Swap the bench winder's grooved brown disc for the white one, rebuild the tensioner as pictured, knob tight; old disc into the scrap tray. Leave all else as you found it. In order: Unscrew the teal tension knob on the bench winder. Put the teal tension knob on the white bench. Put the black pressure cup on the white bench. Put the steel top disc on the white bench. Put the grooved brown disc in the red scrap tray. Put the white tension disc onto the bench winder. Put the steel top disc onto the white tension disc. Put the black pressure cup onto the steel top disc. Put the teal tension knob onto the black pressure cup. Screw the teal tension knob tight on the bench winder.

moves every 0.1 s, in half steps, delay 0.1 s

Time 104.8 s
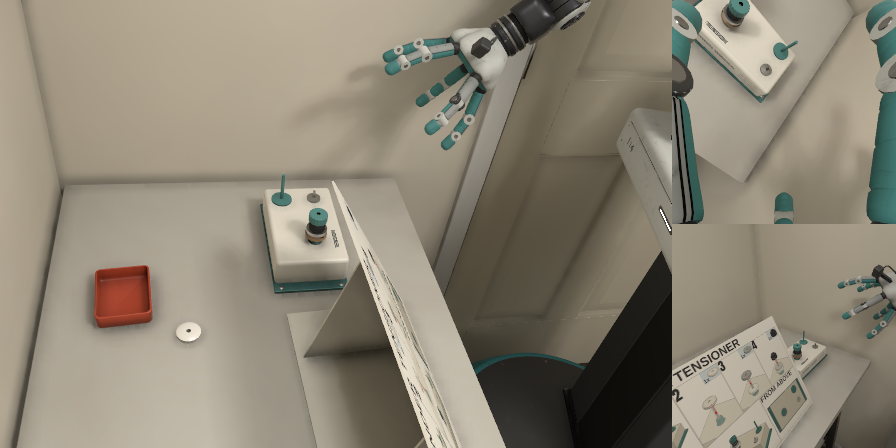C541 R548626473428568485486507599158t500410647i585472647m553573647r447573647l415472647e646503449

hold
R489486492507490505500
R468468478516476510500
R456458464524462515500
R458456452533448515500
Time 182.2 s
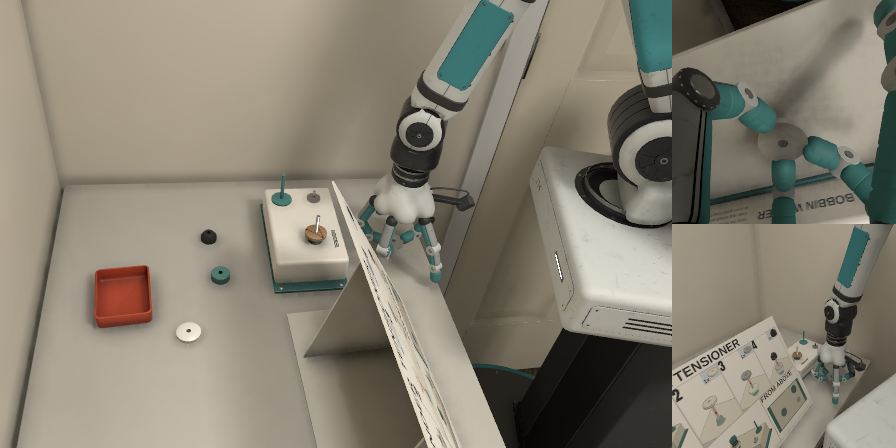C541 R547686448501600500412501453028t500478632i589471645m513517632r487518632l410471645e583526439

R502530502
R502520502
R504520499
hold
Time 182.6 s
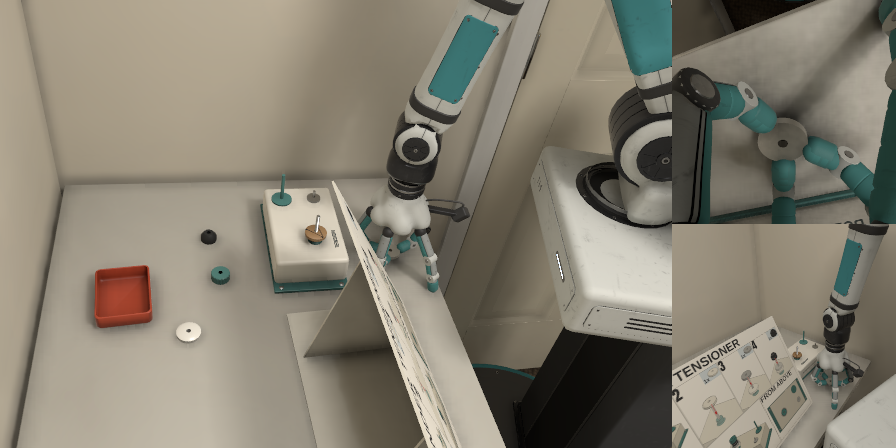C541 R546690448501600501411501453028t500478632i592470643m513517632r487518632l408470644e576530441

hold
R500500502500500500500
hold
hold
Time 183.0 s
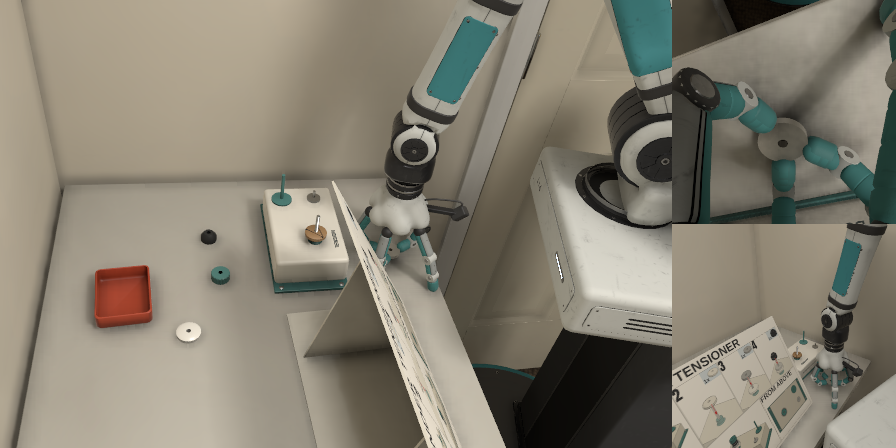C541 R546690449503600502412503454028t500478632i592471643m513517632r487518632l409470644e576530440

hold
hold
R502498502500500500500
hold
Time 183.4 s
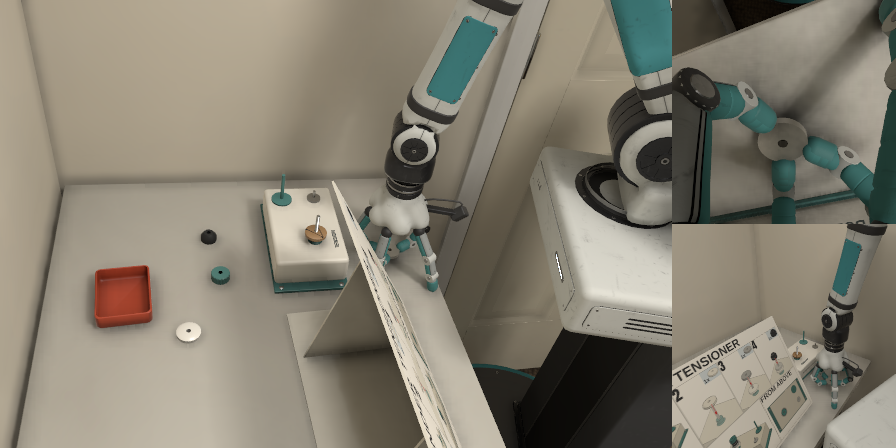C541 R546690449502600502411503454028t500478632i592471643m513517632r487518632l408470644e576531441

hold
hold
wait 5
R504510497496500503500t500506496i498500501m497496497r503496497
R506518497495498505500t500501499i499500500m499499499r501499499l501500500
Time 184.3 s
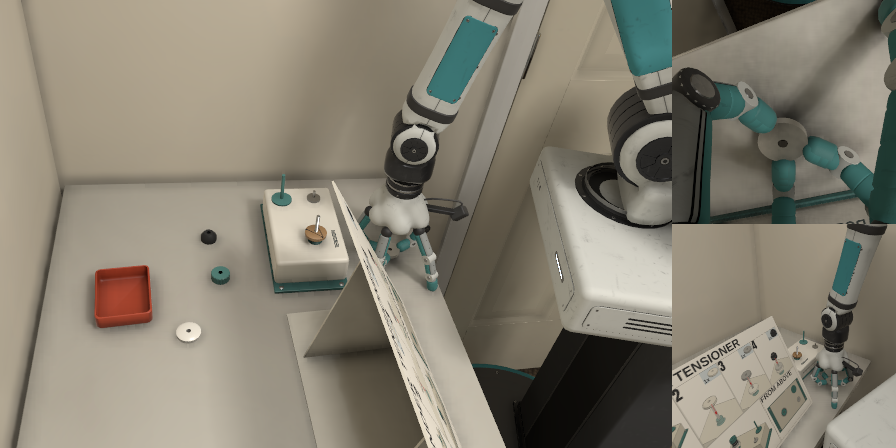C541 R546690449502600502411503454028t500478632i592471644m513517632r487518632l409470644e576530440

R506516499497498505500t500499500i500501500m501500500r499500500l502501501
Rm501500500
Rt500499500m501501500r500501500l502501501
Rr500501500
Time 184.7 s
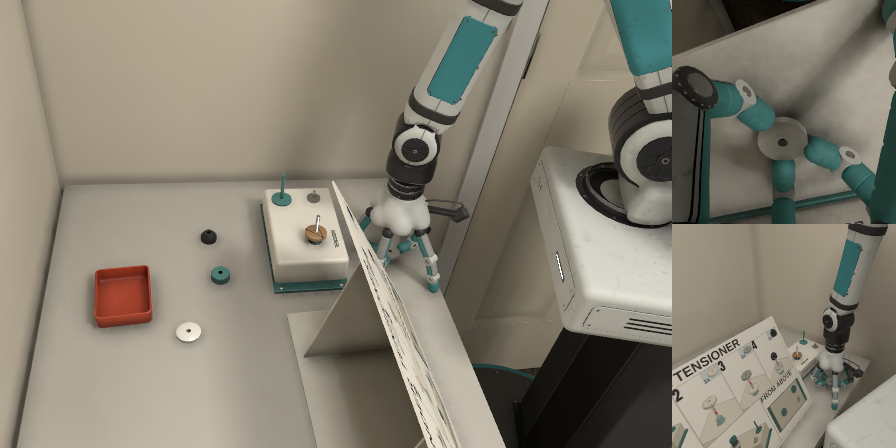C541 R546690448501600501412501453031t500476633i594470642m514518632r486519632l407469643e575531441

R504514499496498503500t500496499m502503499r498503499
R504510499t500495500i505498497m503504500r497504500l497500499
R504490499t500496500i512495493l489497494
R504464499497502505500i511494493l487497492
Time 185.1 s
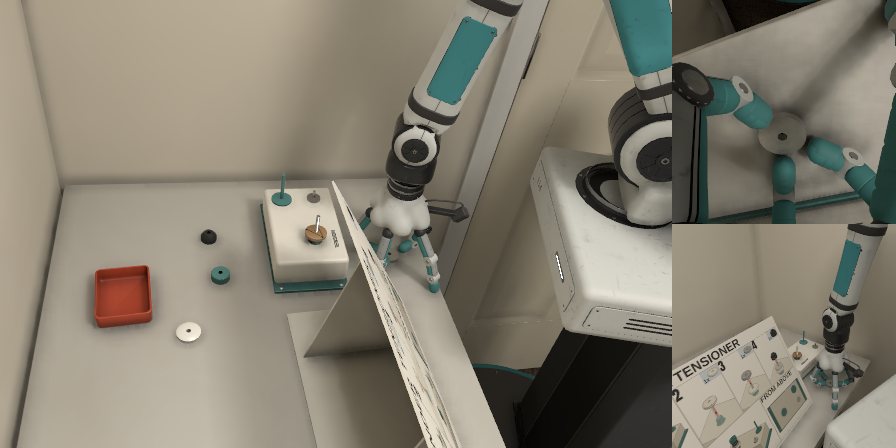C541 R547691448501600501412502453037t500473632i595471641m515521631r484521632l405469642e575531441

R502434500i513495490l485495488
R502418500l490497492
R502422500500500500500
R502436502l498499498
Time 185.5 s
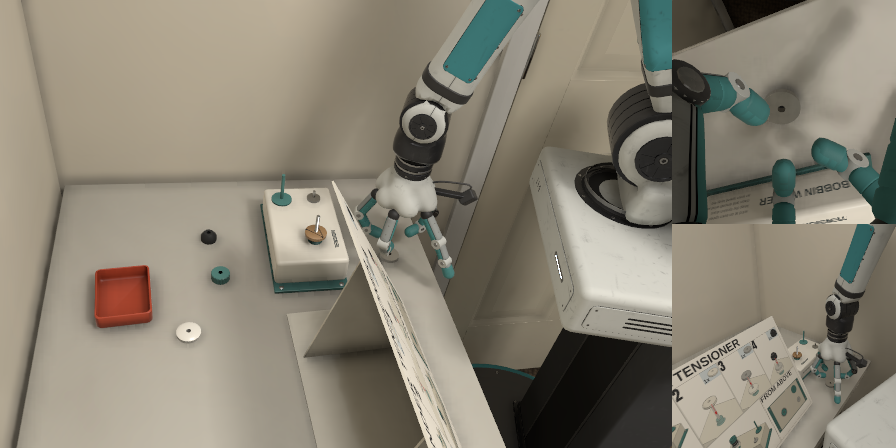C541 R547678448499600500411499453042t500471632i610464632m517523632r483523632l389464631e589523438

R502464502
R500488502i501500499
Rl497499497
Rl497499497
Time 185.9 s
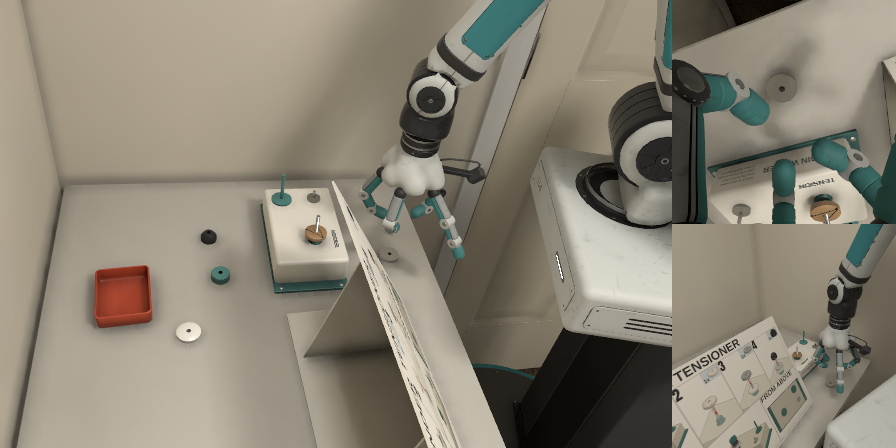C541 R547670448500600500412500453042t500471632i612464630m517523632r483524632l390464632e599520435

Rl496499496
Rl497499497
Rt500498503m501503503r499502503
Rt500485511m509513511r491512511
Rt500464516m522531516r478530516l498499498
Rt500449511m531542511r470542511
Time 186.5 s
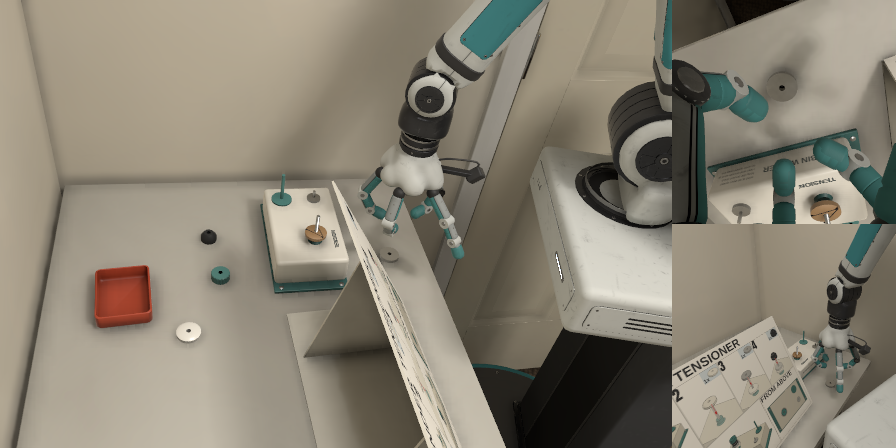C541 R547670448500600500412500453050t500467637i612464629m519527636r481527636l388464630e598520436

Rt500460504m527537503r473537503
Rt500473498l500500499
hold
hold
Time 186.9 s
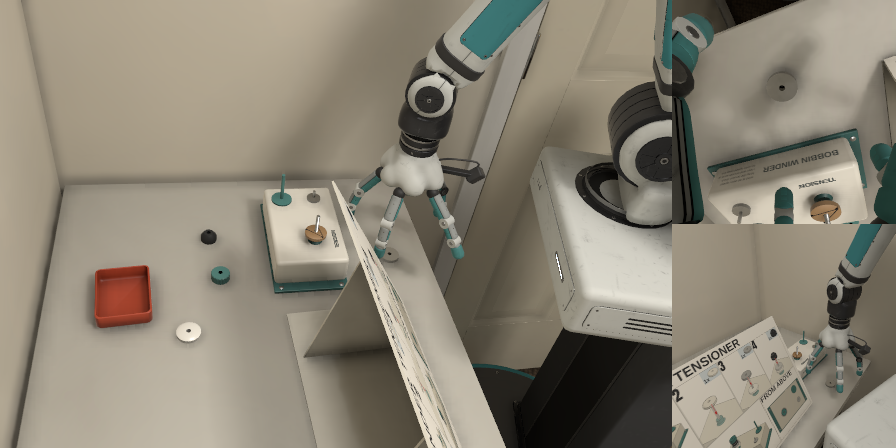C541 R547670448500600500412500453156t500415648i612464629m551570647r449570648l387463629e598520436

Rt500499499
R502492500t500505500m498497500r502497500l497499497
R500480500t500508500m496494500r504494500
R496470501500496500500t500510500m494492500r506492500
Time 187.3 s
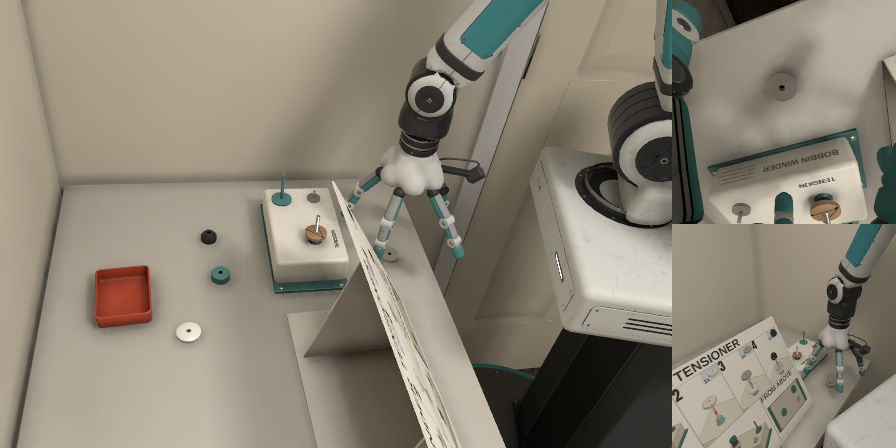C541 R547669448500600500412500453158t500411647i612464629m552572647r448572647l391464633e599520435

R488462500500490500500t500510500m494492500r506492500
R477462495500484500500t500508500m494491500r506492500
R465466493500476500500t500506500m494491500r506492500
R458474492500470500500t500505500m493491500r506491500
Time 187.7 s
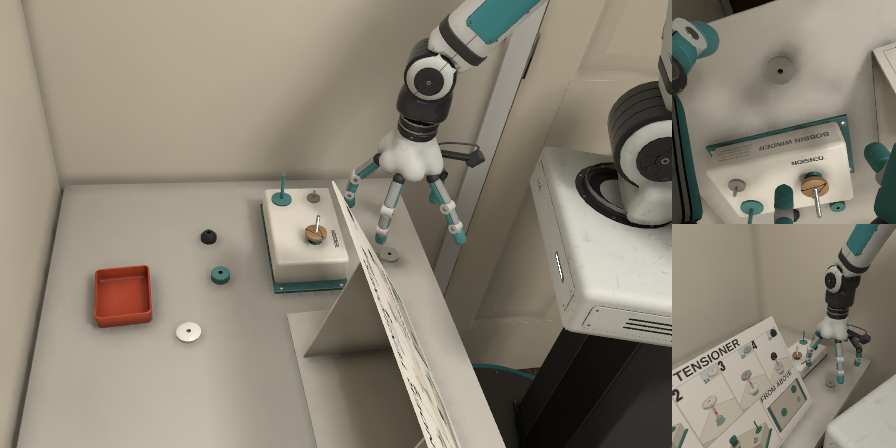C541 R544662448500600500415500447136t500424647i612464629m545561647r455561647l390464632e605518434

R454482491498468500500t500506500m493491500r506491500
R452490491498468500500t500507500m493491500r507491500
R452494491500468500500t500507500m493491500r507491500
R452496491500468500500t500508500m493491500r507491500
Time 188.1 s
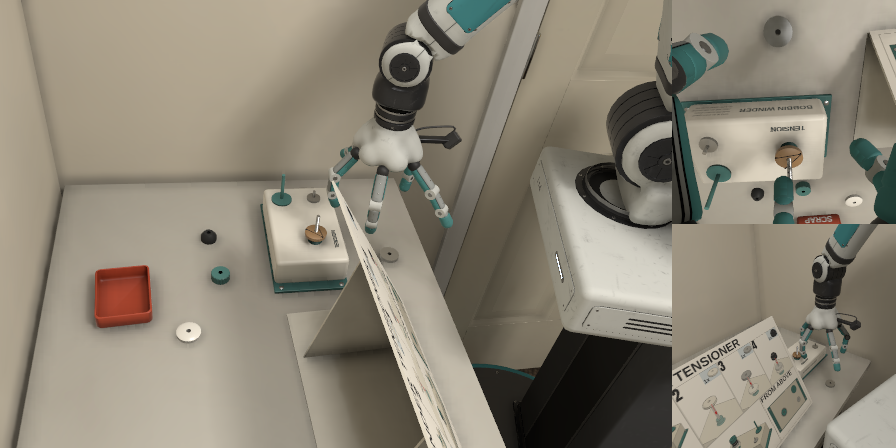C541 R535658446500600500428500431116t500430647i612464629m537552647r462552647l390464632e601519433

R452500489500470500500t500508500m493490500r507491500
R450502489500470500500t500508500m493490500r507491500
R450502491498468502500t500508500m493490500r507491500
R452506491498468502500t500509500m493490500r507490500
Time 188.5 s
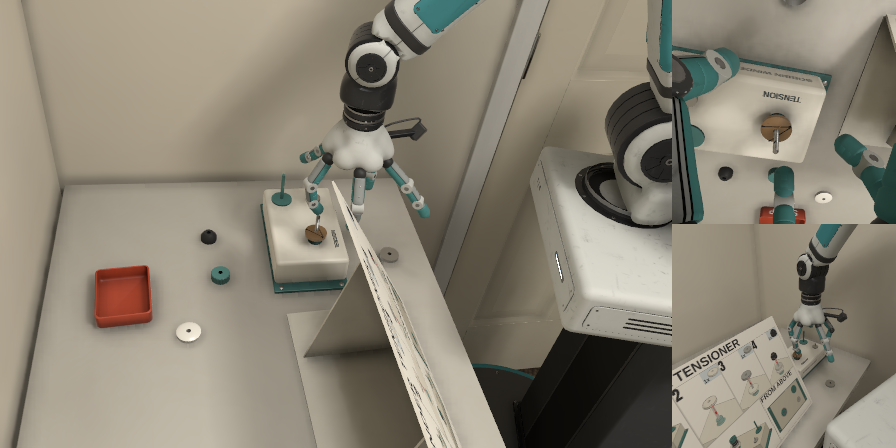C541 R522658443501600500449501414089t500441647i612464629m528539647r471540647l390464632e592522434

R456514490500472500500t500510500m493490500r507490500
R469526495500480500500t500510500m493491500r507490500
R488540498t500511499m497495499r504495499
R500542500500498502500t500511499m497496499r503495499
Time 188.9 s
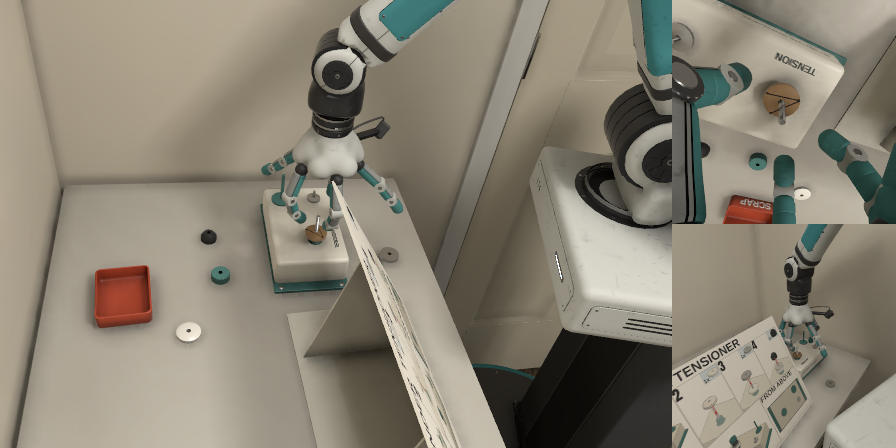C541 R513661441501600500468500405062t500453647i612464629m520528647r479529647l390464632e583526434

R504538501t500511500m499498500
R502528502t500508500m500500501r500499500
R502520502t500503499i499500501m497496499r503496499l498499498
R502514502t500501500i500499500m500499500r501500500l497499497
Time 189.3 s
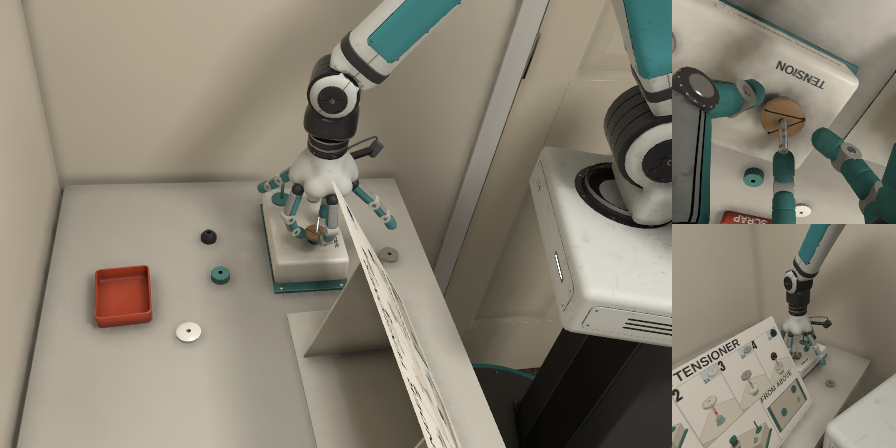C541 R512670441500600500469500405048t500466647i612464629m518525647r482525646l390464632e577529434

R502512502t500501500m500499500r500501500
R502506502t500506498i499501502m497497498r502498499l498500498
R502502502t500501500i500501500m500501500r500500501l497499497
Rt500501500m499500500r500499500
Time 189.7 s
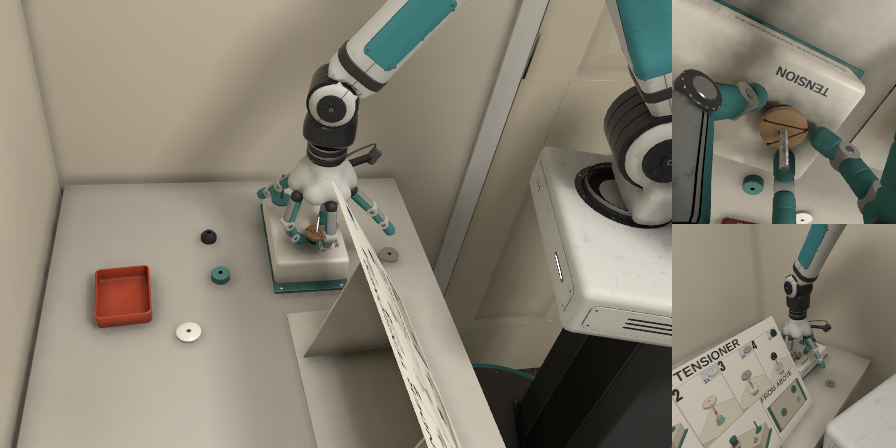C541 R512673441500600500469500405044t500468646i613463629m517523646r483524646l390464632e575530434

Rt500505499i498501502m498497499r502496499l498499498
Rt500501500i501499499m501502500r499501500l496499496
Rt500501501m499499501r501498501l497499497
Rt500502501m499498501r502498501
hold
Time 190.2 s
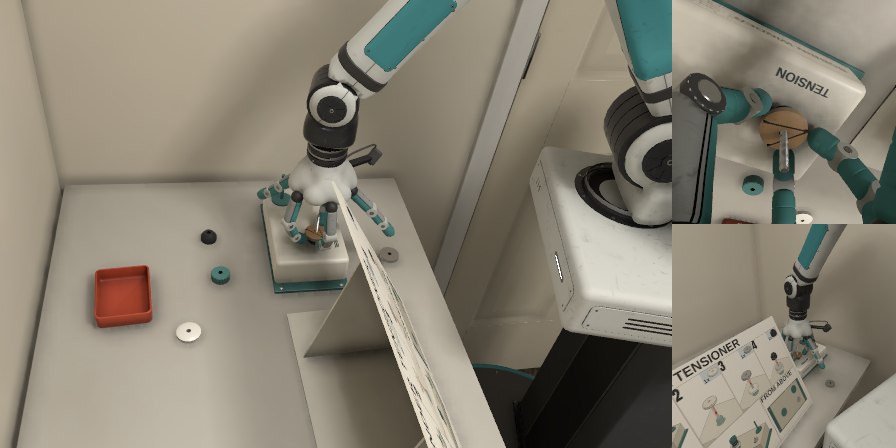C541 R513673441500600500469500405040t500471646i612464630m516523646r483523646l390464632e575530434

Rt500505500m497496500r503496500
Rt500504500m497496500r503496500
Rt500500501m499498500r502498500
Rt500503498i499501501m498497498r502497498
Rt500507496i495502504m496495496r504494496l501500500
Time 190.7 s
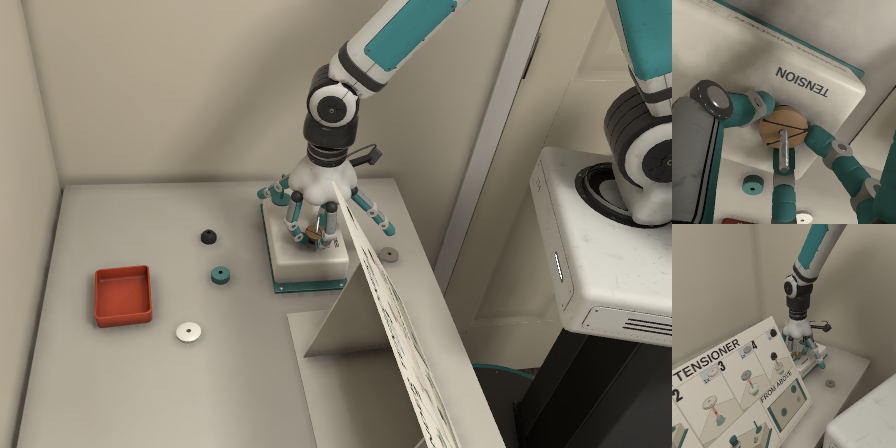C541 R513673441500600500469500405033t500475647i613463629m514519647r486519648l390464632e575530434

Rt500510495i494502505m495493495r505492495l504501503
Ri494502505r505493496l506502505
Ri494502505m495494497l504502503
Ri494502505l502501502
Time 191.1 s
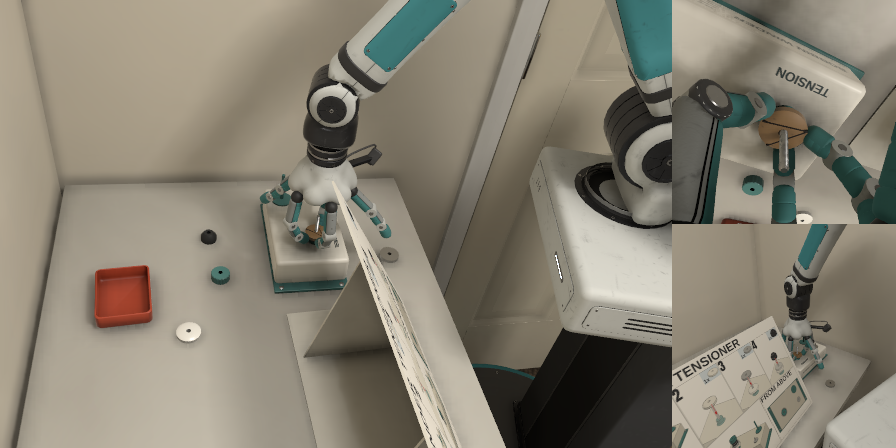C541 R513673441500600500469500405031t500476646i607465634m513518646r486519646l398467638e575530434

Ri494502504l501500501
Ri494502504
Ri493502504
R502482502i493502504
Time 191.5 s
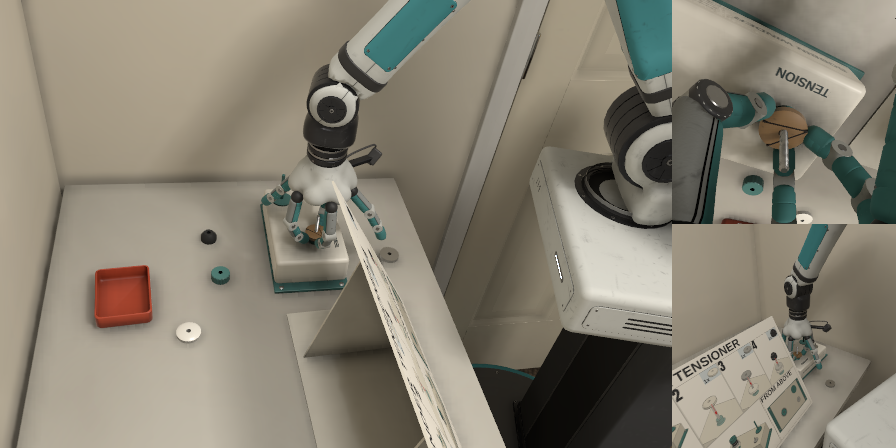C541 R513673441500600500469500405031t500476646i599468639m513519646r486519647l400467640e575530434

R502454502i493502504
R502436502
R502432502i495502503
R494434501499506504500
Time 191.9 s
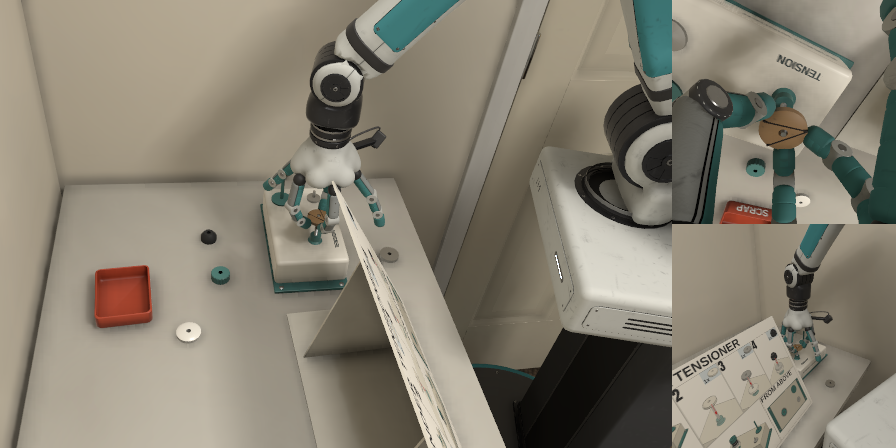C541 R513663441500600500469500405031t500476646i592470643m513519646r486519647l401467640e581527434

R482440499500516512500
R467458497499530520500
R455482495497542531500
R446496494495550537500
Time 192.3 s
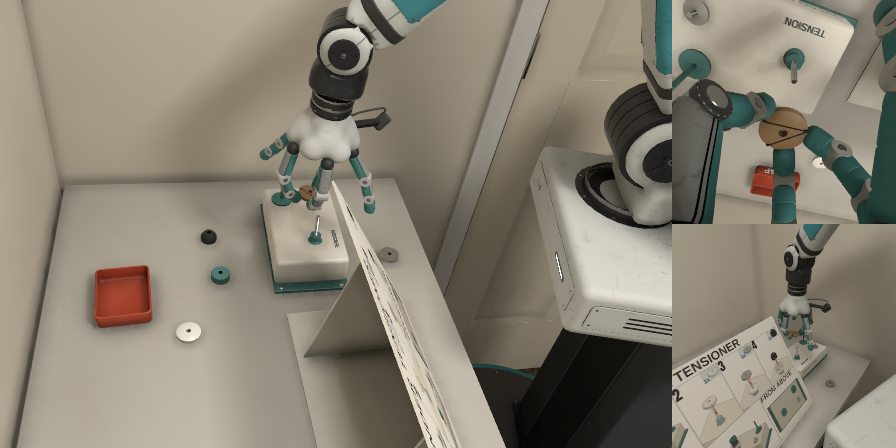C541 R507652440488599500453495412031t500476646i589471645m513519646r486519647l401467640e590523433

R444498492491552538500
R444498492486550539500
R443500494482548539500
R453500495481542535500
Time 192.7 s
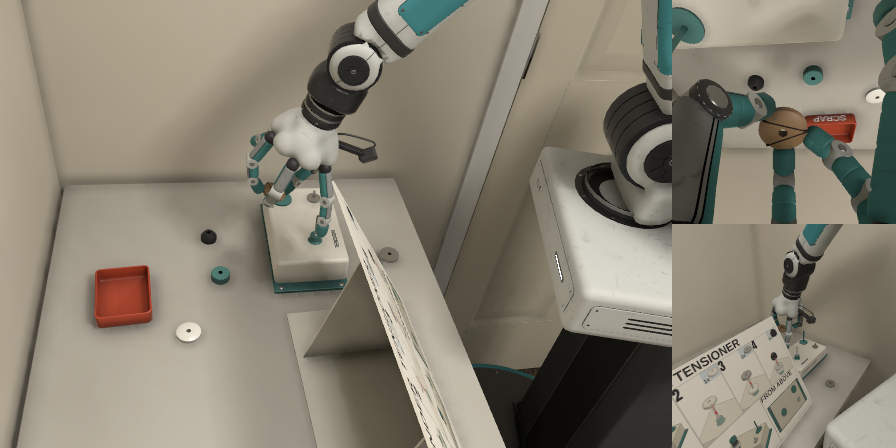C541 R493652438461592502428471437031t500476646i589471645m513519646r486519647l401467640e590522432

R467500497486530526500
R475500498489520520500
R479500497489518518500
R480500499488518516500
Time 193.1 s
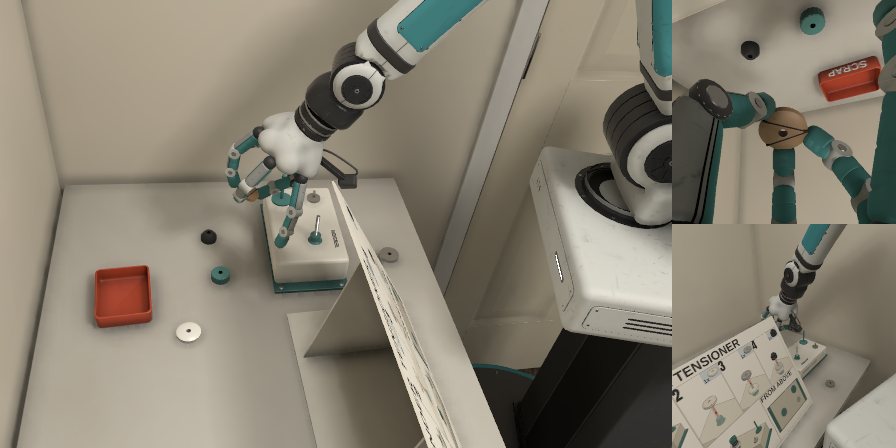C541 R484652437445584503424452457031t500476646i589471645m513519646r486519647l401467640e587524432

R469500495482524515500
R451498485470536515500
R440498479461542510500
R437496473460544502500
